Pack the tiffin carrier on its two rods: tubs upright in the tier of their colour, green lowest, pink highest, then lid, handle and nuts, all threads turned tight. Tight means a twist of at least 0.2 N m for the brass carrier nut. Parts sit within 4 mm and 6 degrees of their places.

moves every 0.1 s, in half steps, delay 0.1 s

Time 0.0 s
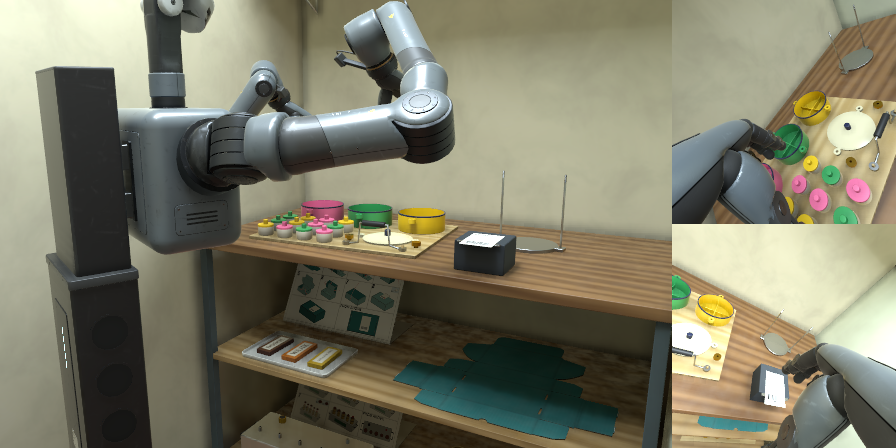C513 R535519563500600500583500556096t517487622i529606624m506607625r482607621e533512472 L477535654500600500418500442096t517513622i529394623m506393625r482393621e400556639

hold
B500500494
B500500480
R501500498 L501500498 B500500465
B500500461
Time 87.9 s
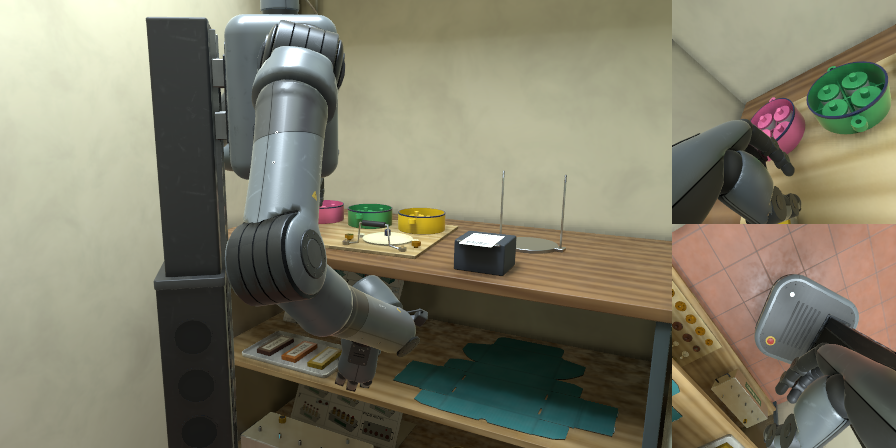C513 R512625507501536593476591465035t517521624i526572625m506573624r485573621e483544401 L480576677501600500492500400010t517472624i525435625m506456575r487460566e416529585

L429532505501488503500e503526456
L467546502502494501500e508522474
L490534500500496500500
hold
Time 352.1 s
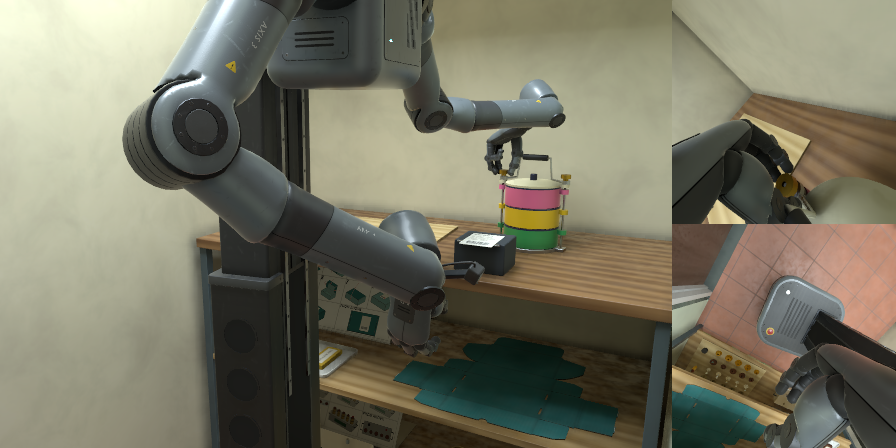C513 R538591468546536581462591481035t517521624i526572625m506573624r485573621e462510390 L617549647500600500558500418027t517475624i526431624m506431625r487460566e553507580

Lt500495500i500503500m500505500r500500501
L500502500499502502500i500504500
L500502500499504502500t500495500m500505500
L501500498500504500500t501500500i500504500
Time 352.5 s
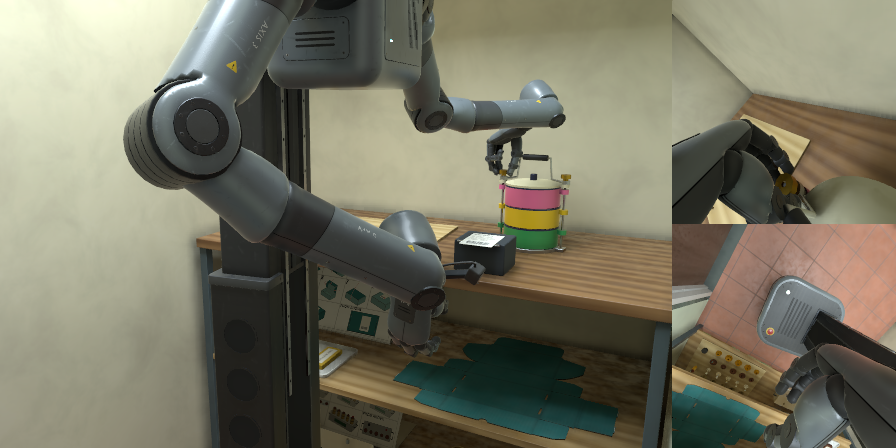C513 R539592468546536581462591481035t517521624i526572625m506573624r485573621e462510390 L617549647499600500556500417020t517472624i525434624m506435625r487460567e553507580

L501500498500522500500t501490497i500503499m500505498r500500499
L502502497498564499500t502479493i499508497m500510495r500500497e426506520
L501502496498598499500t501483495i500507498m500509496
L498500496498610499500t502483495i499507498m500510496r500500497
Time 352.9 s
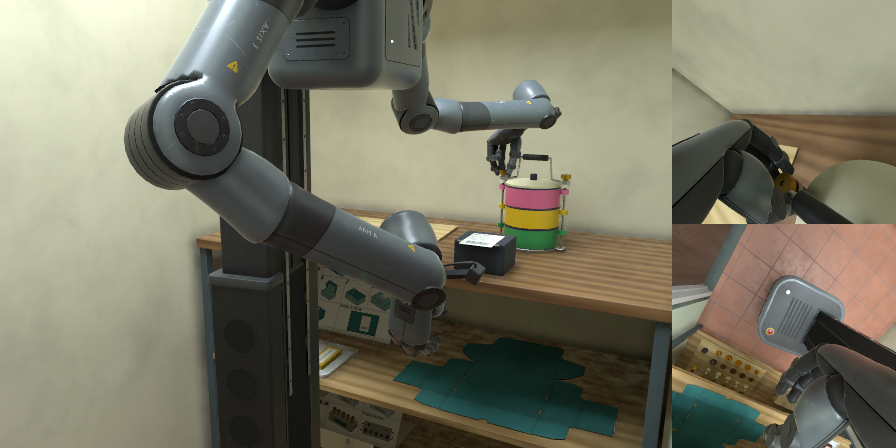C513 R539592468546536581462591481035t517521624i526572625m506573624r485573621e462510390 L617549646499600500516500401017t517469623i525435624m506436625r487460564e538507584

L497502498497610498500t502481493i499509497m500512495r500500497e393472526
L497502498497612498500t501479493i499510497r500500497
L497502498497610498500t501481493r500500497
L496502499497602498500r500500497
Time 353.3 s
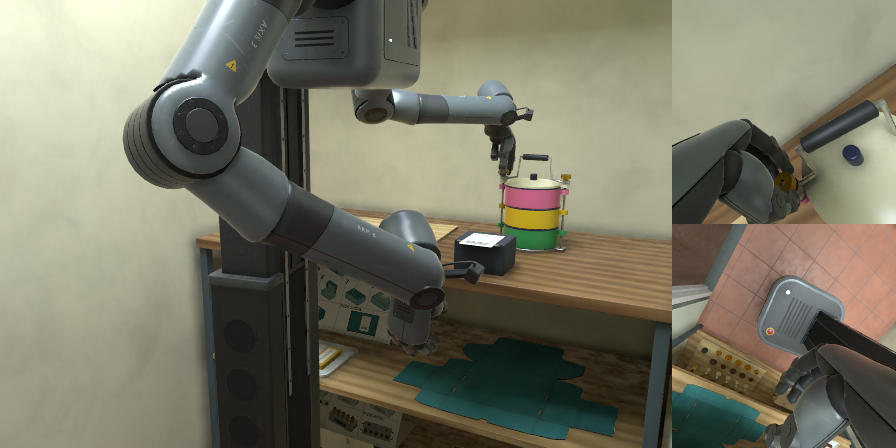C513 R539591468546536581462591481035t517521624i526572625m506573624r485573621e463510390 L616549646499600500437499423016t517468623i525435624m506436624r487460561e519499590

L494502501497598498500t501483494i499509497
L496502502497592498500m500511495r500499498
L499502502498584499500t501484495i499509498r500499498
L500500500498568499500t501483494
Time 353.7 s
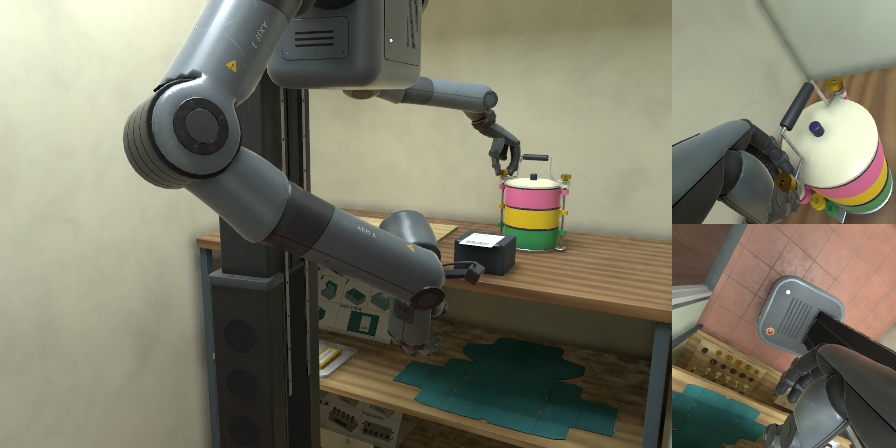C513 R539591468546536581462591481035t517521624i526572625m506573624r485573621e462510390 L616550646499600501402499482016t517468623i525435624m506436624r487459558e518486598

L502500501497538498500t502481494m500512496r500499499
L503500499498512499500
L501500498t502482494m500510497r500499499
Lt501483494i500507498m500509496r500499499
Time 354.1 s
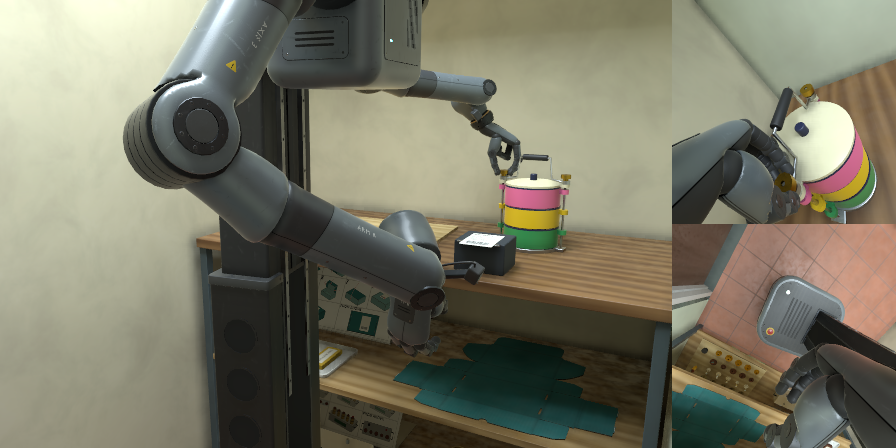C513 R539591468546536581462591481035t517521624i526572625m506573624r485573621e462510390 L617549646500600500400500499016t517469623i525436624m506436625r487458557e521485599

L500500500500494500500t501490497i500504499m500506498
L500500500500478500500t500498500i500501500m500501500r500500501
L499502502499460502500t500501500i500499500m500499500r500501501e480514491
L499502502501438503500t500501500i500498500m500499500e479538478
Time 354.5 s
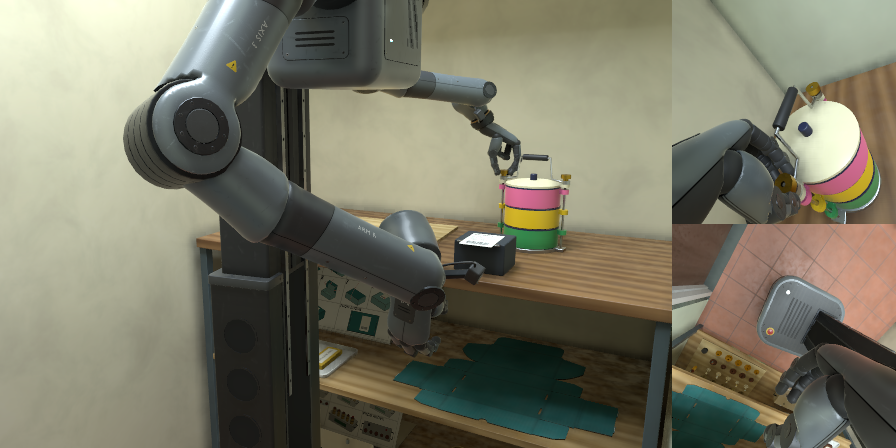C513 R539592468546536581462591481035t517521624i526572625m506573624r485573621e462510390 L617549646500600499401500483019t516471623i525435624m506435625r487458557e518486598

L498502499502422501500t500501500i500498500m500498500
L501502498502408501500t500502500i500498500m500498500e500560461
L501500498502396501500i500498500m500498500
L504500498503388502500m500499499
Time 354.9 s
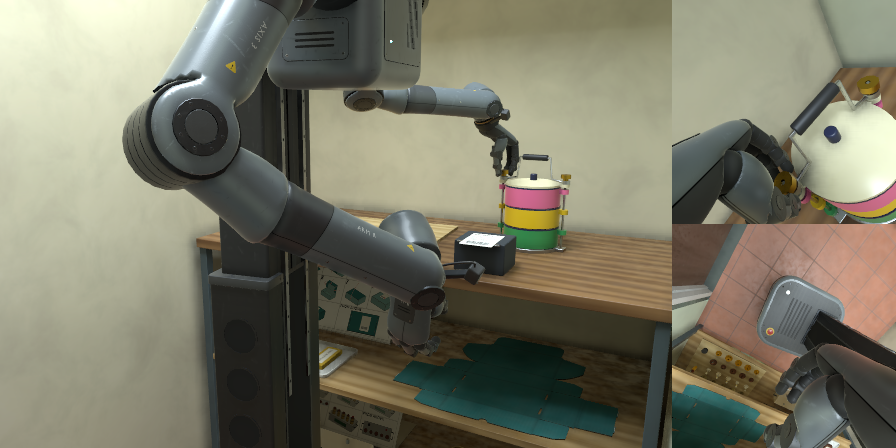C513 R538591468546536581462591481035t517521624i526572625m506573624r485573621e462510390 L616550646499600499434499425024t516473623i525432625m506433625r487458557e518499590

L506498499503388502500
L506498499503386502500t501501500r500500501
L503500502503386502500t500502500i500501500m500499500r500501505e610522473
L503498502502394504500t500502500r500502506
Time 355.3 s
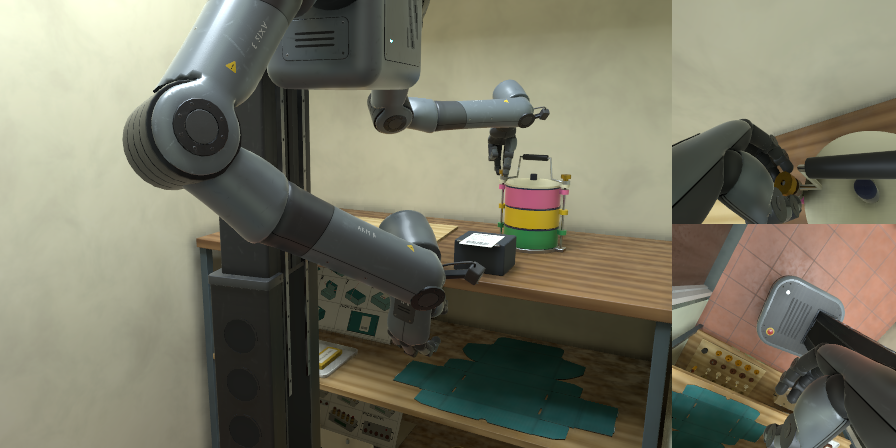C513 R539591468546536581462591481035t517521624i526572625m506573624r485573621e462510390 L617550646501600499514499401026t517474623i526431625m506432624r487459559e538508583

L501496503502408504500r500501506
L499498502502440504500i500499500r500500505
L497498501501474503500i500499500
hold
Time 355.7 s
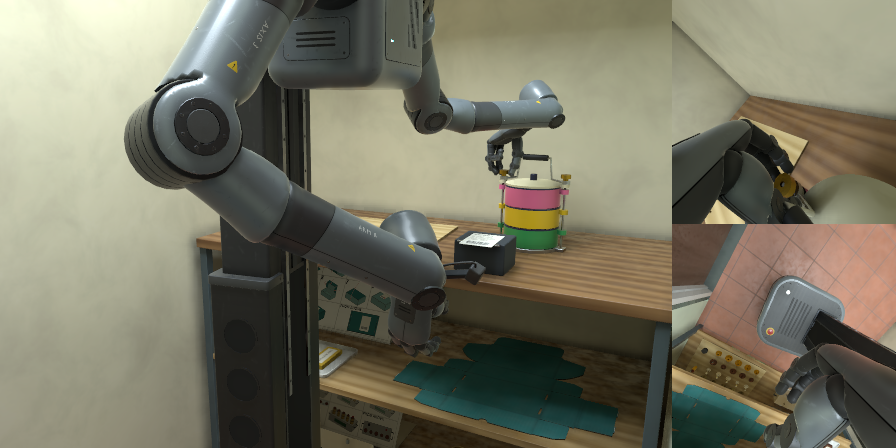C513 R539592468546536581462591481035t517521624i526572625m506573624r485573621e462510390 L617550647500600500557500418027t516475623i526431625m506431624r487460566e553507580

hold
Lt501500500
hold
L503500499t500495500i500505500m500504500
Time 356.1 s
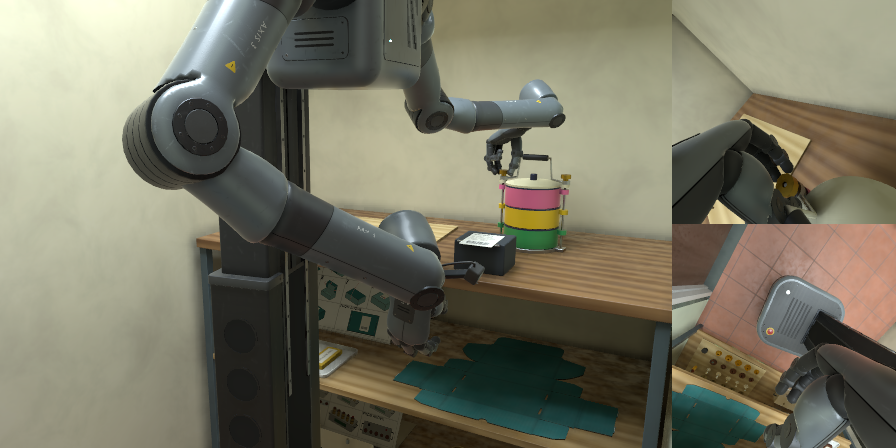C513 R539591468546536581462591481035t517521624i526572625m506573624r485573621e462510390 L616550647500600500557500418027t517475623i526431625m506431624r487459566e553507580

L503500499500502500500t500496500
L502500501501504498500t500496500i500505500m500504500
L500500500500504500500i500501500m500501500
L502500497500532500500t502487496i500506498m500505498r500500498
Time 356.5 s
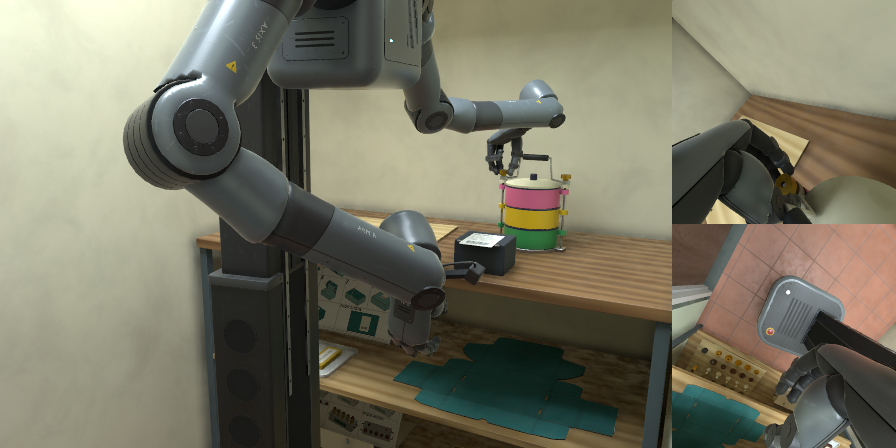C513 R539591468546536581462591481035t517521624i526572625m506573624r485573621e462510390 L617549647500600500555500417020t516472624i525435625m506435624r487459566e553507580

L502502494500576500500t503478492i499510496m500509496r500500497e412508520
L499502494498604499500t502481494
L497502498497612498500t502481494i499510497m500511496r500500497
L496502499497610498500t502477491i499513496m500513495r500500497e395470530
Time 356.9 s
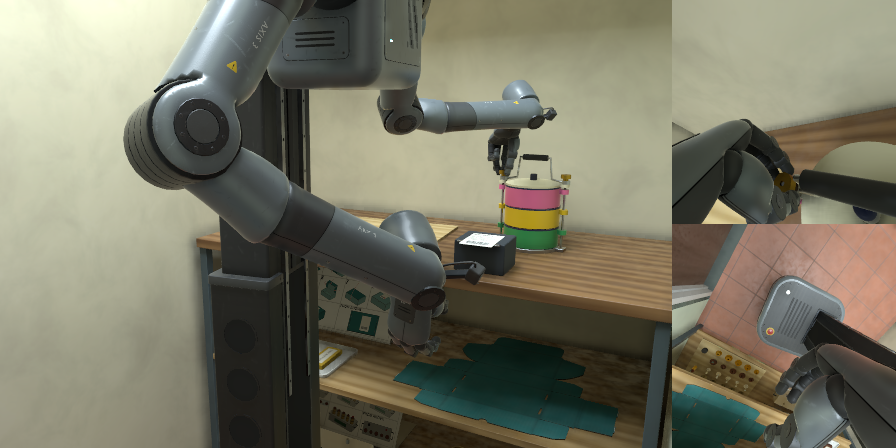C513 R538591468546536581462591481035t517521624i526572625m506573624r485573621e462510390 L617549646499600500488500401016t517468623i525436624m506435624r487459563e531507584

L496502499498610499500t502474489i499514495m500514494
L494502501498608499500t502476490r500500497
L494502501497604498500t502477491i499513496m500513495
L495502504497598498500t502478491r500499497
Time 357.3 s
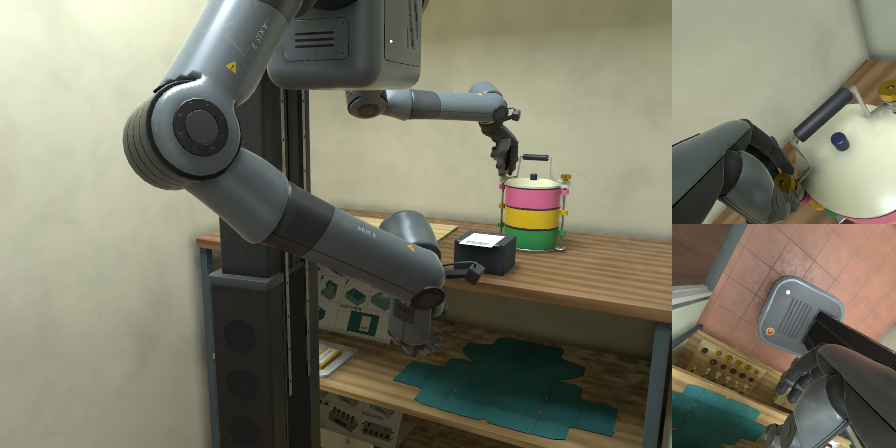C513 R539591468546536581462591481035t517521624i526572625m506573624r485573621e462510390 L617549646499600500419499441016t517468622i525436624m506435624r487459559e516495592

L497502505498590499500t502479492i499512496m500512495
L499502504498582499500t502481493i499511497m500511496r500499498
L502500504498558499500t501482494m500510496r500499499
L503500502498524499500i499510497r500499499
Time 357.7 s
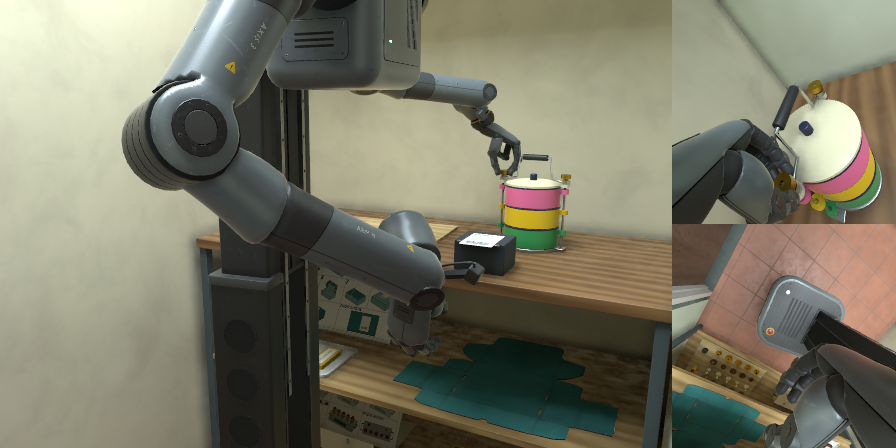C513 R539592468546536581462591481035t517521624i526572625m506573624r485573621e462510390 L616549646500600501400500496016t517469623i525436624m506436624r487458557e520486599

hold
Lt501482494i499508498m500508497
Lt501484495i499507498m500507497
L501500503500488500500t500493498i500503499m500503499
L502500504500472500500t500501500i500500499m500499500
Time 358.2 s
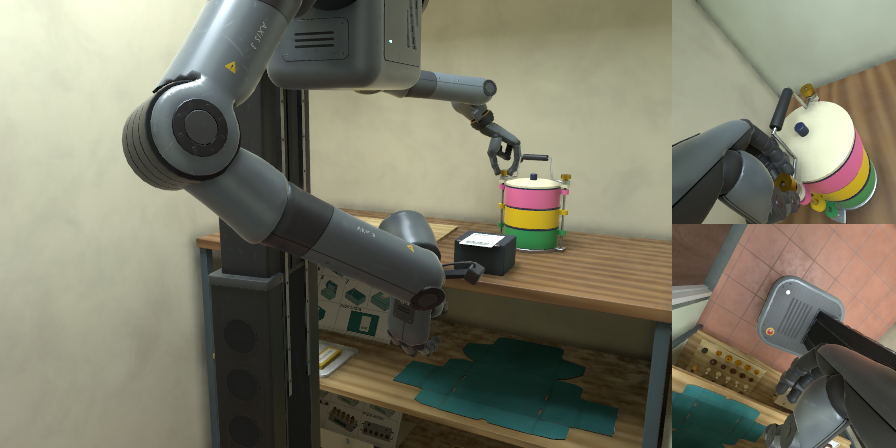C513 R539591468546536581462591481035t517521624i526572625m506573624r485573621e462510390 L617549646500600500400500497017t517469623i525436624m506436624r486457557e520486599

L501502503499450502500t500501500i500499500
L499502502500432500500t500501500i500498500m500498500
L500502500502420501500t500501500i500498500m500498500e485544473
L501502498502408501500t500501500m500498500
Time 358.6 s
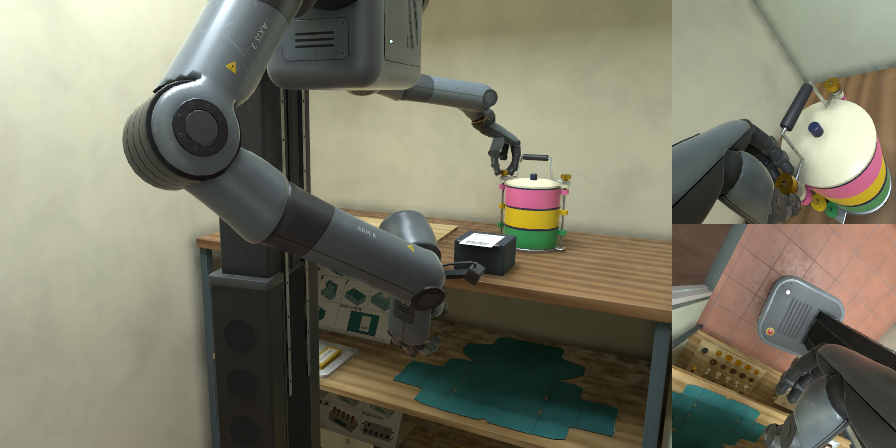C513 R539591468546536581462591481035t517521624i526572625m506573624r485573621e462510390 L616549646499600500410499457022t517472623i525433624m506434624r486457557e516490595

L504502498502394501500i500499500
L504500498502388501500m500501500
L504500498503386502500m500501500
L504500498503386502500i500501500
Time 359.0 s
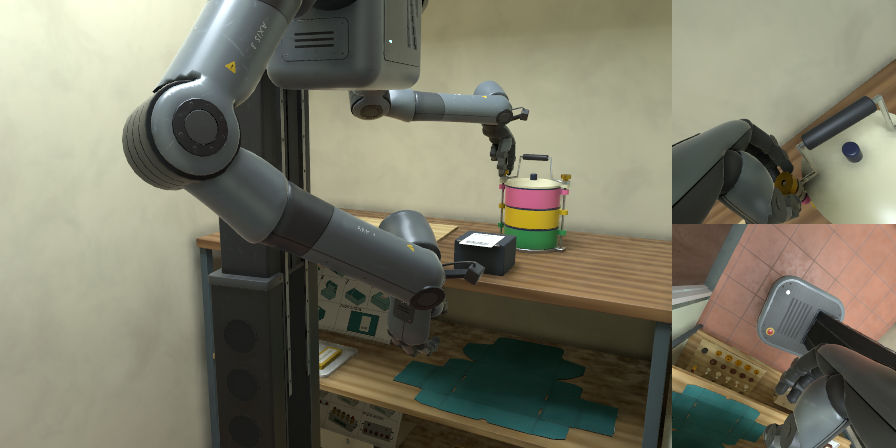C513 R539591468546536581462591481035t517521624i526572625m506573624r485573621e462510390 L617549647501600499468499405024t517473623i525432624m506433624r486457557e527504587

L504500501503388502500t500502500i500501500m500499500r500501503e614520474
L502500501501400503500i500499500r500502506
L501498503501416503500r500502506
L497498501501450503500r500501504
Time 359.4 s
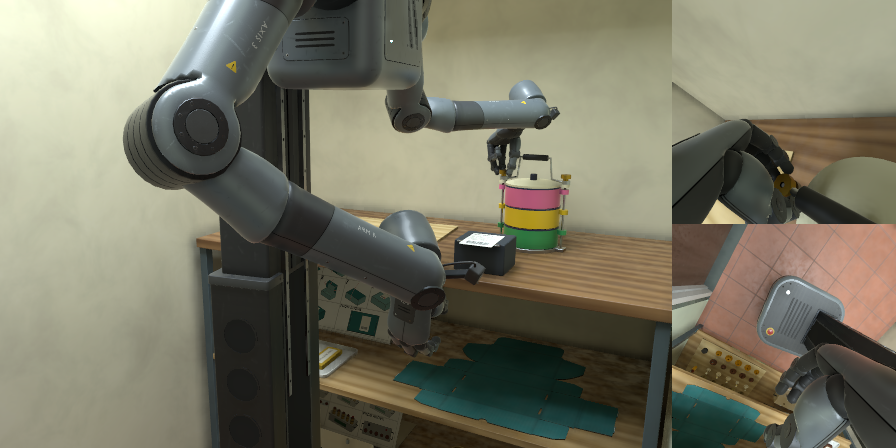C513 R539592468546536581462591481035t517521624i526572625m506573624r485573621e462510390 L617550647501600500545499410025t516474623i525432624m506432624r487459561e549507582

L498498499501482503500r500500503
hold
Lm500499501
Lt501499501i500501501m500501501r500500502
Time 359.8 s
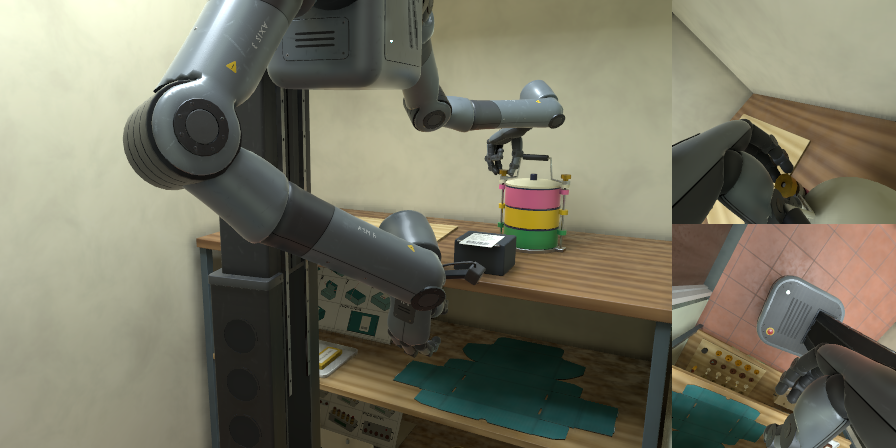C513 R538591468546536581462591481035t517521624i526572625m506573624r485573621e462510390 L617549647500600501557500418026t516475623i525432624m506432624r487459564e552506581

L501500498t501496501i500503501m500504501
L499500497499502502500i500504500m500505500
L498500499499504502500t500496499m500502499
L499500497497510501500t501489497i500506498m500505498r500500498
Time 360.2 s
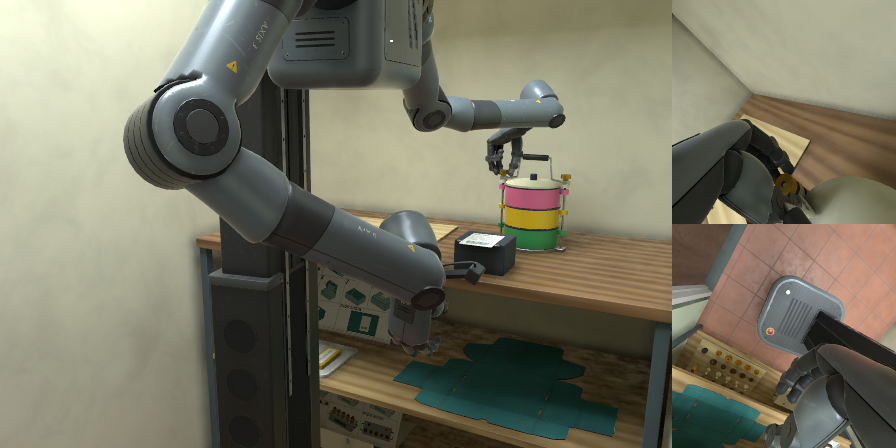C513 R539592468546536581462591481035t517521624i526572625m506573624r485573621e462510390 L617549647500600500557500418021t517472624i525434625m506435625r487460566e552506581

L501502496498546499500t501487496i499507498m500506497r500500497
L501502496498586499500t501486496i499508498m500507498e399502524
L498500496498606499500t501484495i499509498m500509497r500500497
L496502495497612498500t502481494i499511497m500510496r500500497
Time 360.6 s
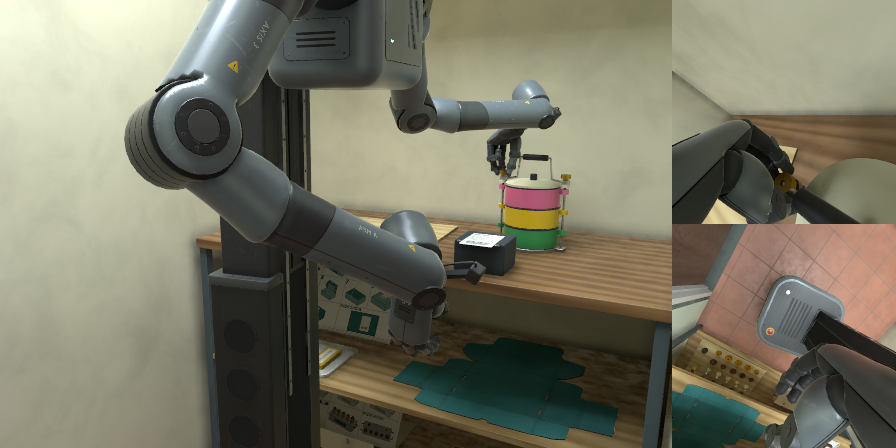C513 R539592468546536581462591481035t517521624i526572625m506573624r485573621e463510390 L617549646499600500515500401017t517469623i525435625m506435624r487459563e535506585

L495502497497612498500t502480493i499512496m500511495e396464529
L496502499497612498500t501482493r500500497
L496502499498608496500t501483494m500510496
L494502498498602496500t501484495i499511497m500509497r500499497
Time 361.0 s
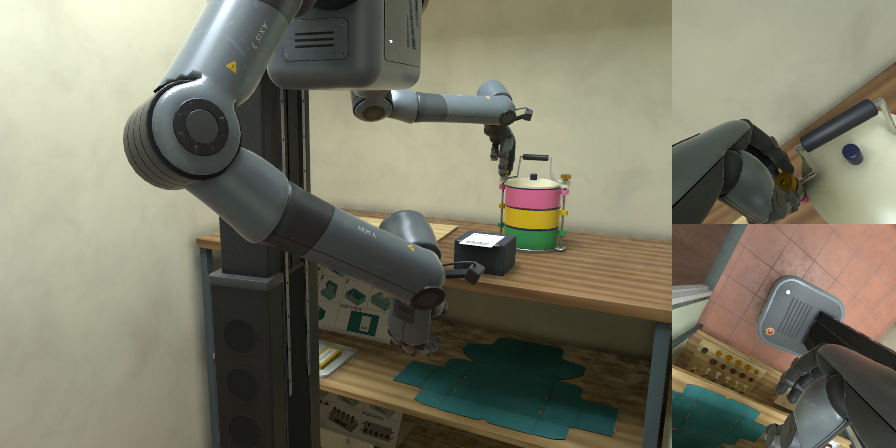C513 R539591468546536581462591481035t517521624i526572625m506573624r485573621e462510390 L616549646499600500428499430016t517468623i525435624m506436624r487459559e517496592

L496502499498594499500
L497502501498586499500t501483494m500510496
L499500502498580499500t501484495r500499499
L500500500498552499500i499510497m500509497
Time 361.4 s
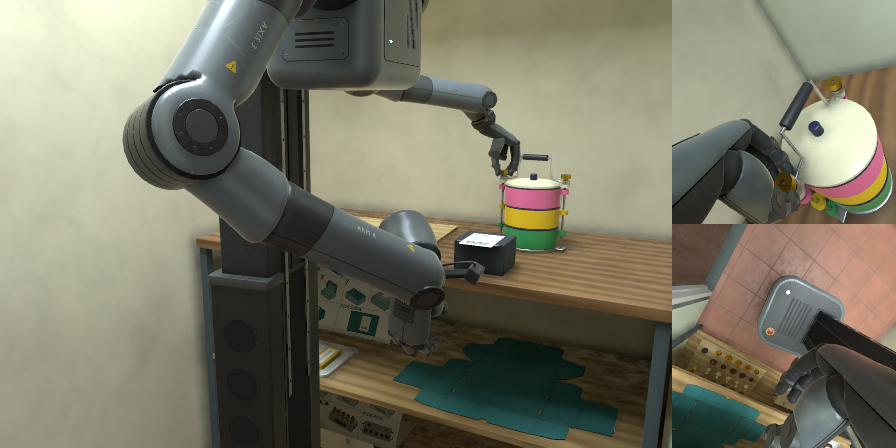C513 R539591468546536581462591481035t517521624i526572625m506573624r485573621e462510390 L616549646499600501401499483016t517468623i525435625m506436624r487458557e518484599

Lt501484495r500499499
Lt501484495i499509497m500508497
Lt501485495
Lt501488496i500507498m500506498
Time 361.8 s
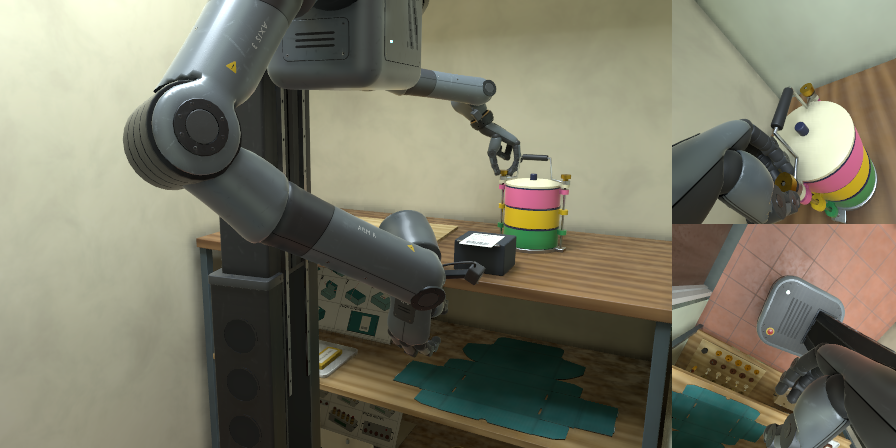C513 R539591468546536581462591481035t517521624i526572625m506573624r485573621e462510390 L616549646500600500400500498017t517469623i525436624m506436624r486457556e520484599

L500500500499486502500t500496499i500503499m500502499
L500500500499466502500t500501500i500499500m500499500
L500502500500444500500e476532482
L500502500502426501500t500501500i500498500m500498500e478554468
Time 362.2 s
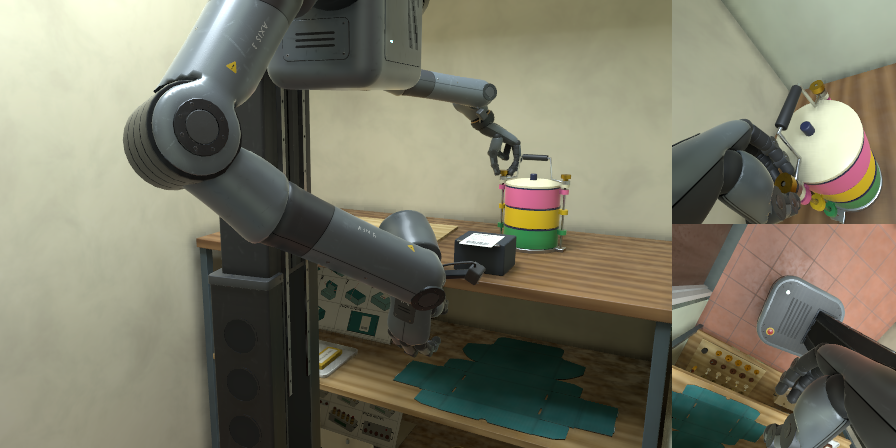C513 R539592468546536581462591481035t517521624i526572625m506573624r485573621e462510390 L617549646499600499403499474020t517471623i525434624m506435624r486457556e517486598

L501502498502414501500t500502500i500498500m500498500
L501502498502402501500i500498500m500498500
L504500498502392501500
L504498498503388502500
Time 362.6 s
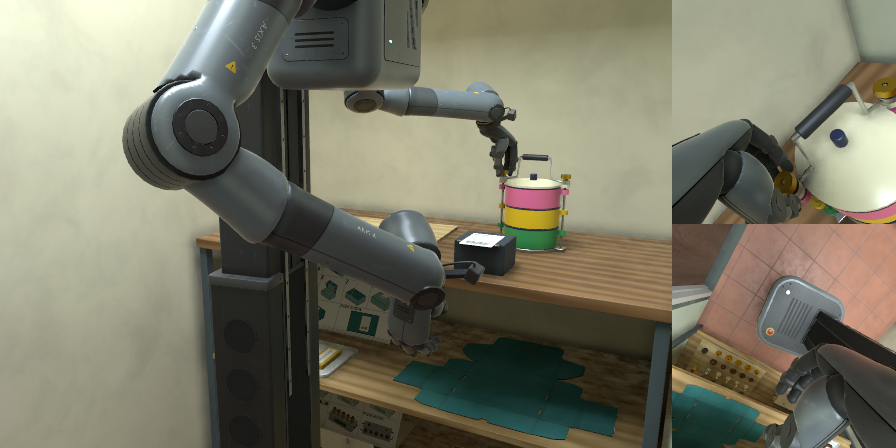C513 R539591468546536581462591481035t517521624i526572625m506573624r485573621e462510390 L616550646500600498445498416025t516473623i526431625m506432624r486457556e520500590

L506498499503386502500
L504498501503386502500t500502500r500502504
L504498501502392504500r500501505
L502498501502404504500r500501505
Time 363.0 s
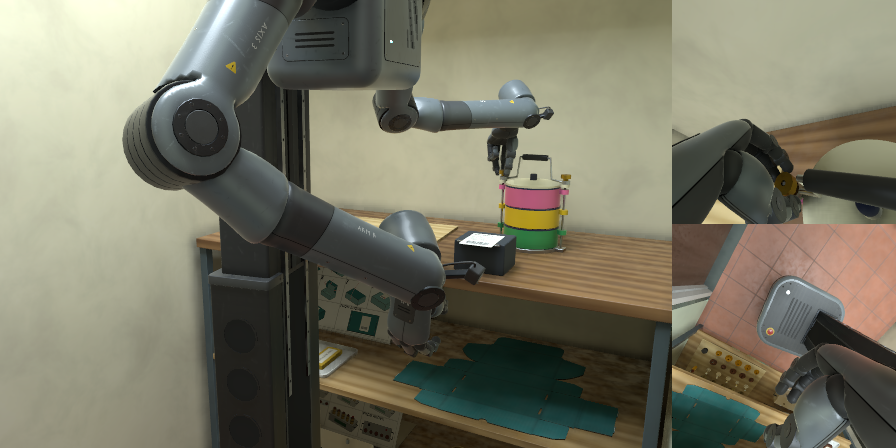C513 R539591468546536581462591481035t517521624i526572625m506573624r485573621e462510390 L617550647501600499526499404026t516474623i526431625m506432624r487459560e541508583

L501498503502426504500r500501506e588488485
L499498502501460503500t500501500m500499500r500501505
hold
hold
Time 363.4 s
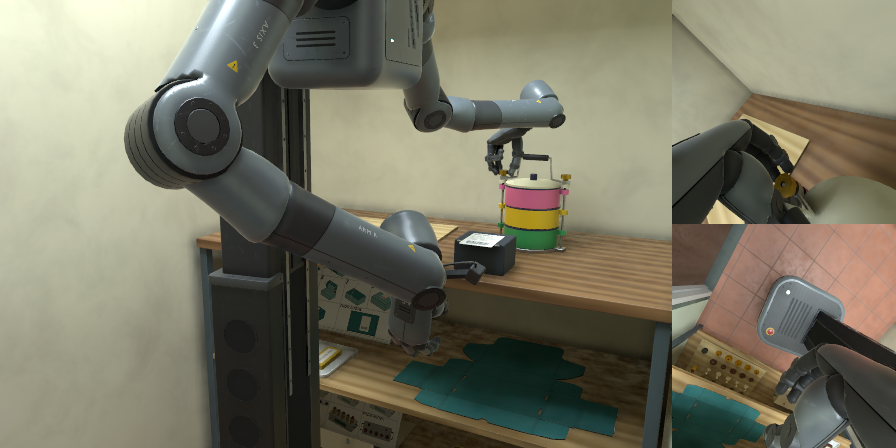C513 R539592468546536581462591481035t517521624i526572625m506573624r485573621e462510390 L617550647500600500558500418027t516475623i526431625m506431624r487460566e552506581

hold
Lt501497500i500504500m500504500r500500501
L501500498499502502500t501496500i500505500m500505500
L501500498500504500500
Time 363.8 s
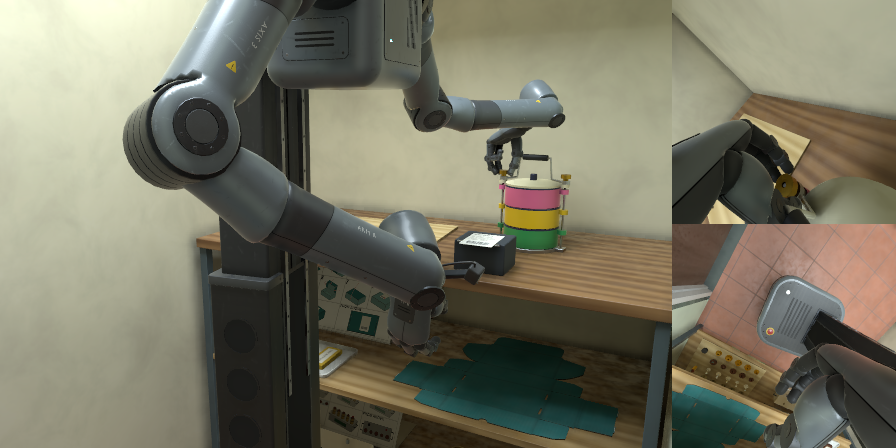C513 R539592468546536581462591481035t517521624i526572625m506573624r485573621e462510390 L617549647500600500557500418022t517472623i525434625m506435625r487460567e552506581

L499500497500512500500t500497500i500501500m500503500
L501502496500550500500t501496499i500503499m500503499
L501504496498590499500t502484495i499510497m500508496r500500498
L498502496498608499500t503474490i499515495m500513494r500500497e382490528
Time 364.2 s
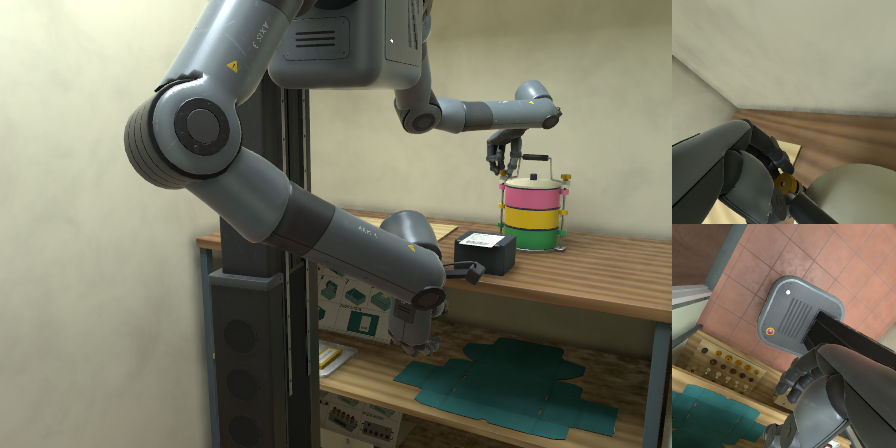C513 R539592468546536581462591481035t517521624i526572625m506573624r485573621e463510390 L617550646499600500523500403018t517469623i525435624m506436624r487460566e541508583

L496500495498612499500t503472489i499516495m500515494
L495502497497612498500m500514494r500500497
L496502499497612498500t502475490r500500497e417450533
L496502499497606498500t502477491i499515495m500513495r500500497
